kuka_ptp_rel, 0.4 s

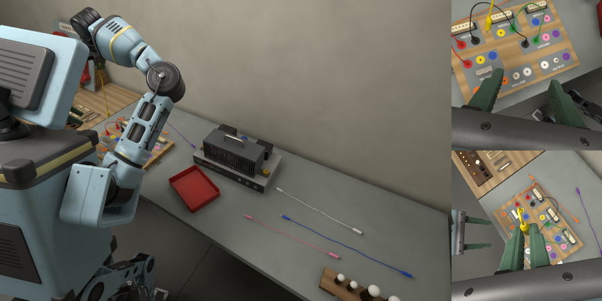R joints 145 23 -82 89 108 -79 28, 486 0 477, 39 40 -83, 71 -71 -1, 9. L joints 133 59 -96 133 95 -59 23, 411 138 268, 33 -47 -82, -82 -58 0, 60. Torso joints 456. Base. Camera -273 -641 864, 70 14 -70, 19 -98 -1

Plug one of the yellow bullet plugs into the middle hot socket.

R: GRIP(0.0)
SET_base({forward 3.2, left 9.4, turn_left 0.01})
